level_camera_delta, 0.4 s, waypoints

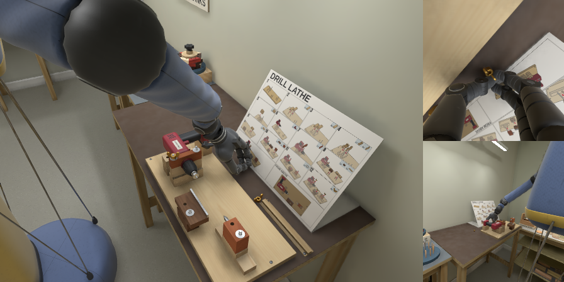R 115 719 766, 50 84 20, 27 -37 89, 0, tips 0 -8 175, 15 9 178, -15 5 177. Base. Camera 749, 0 63 78, 100 0 0

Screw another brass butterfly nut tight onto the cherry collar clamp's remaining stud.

R478440492501501501500t500500501i500498499m500501500 B500500500
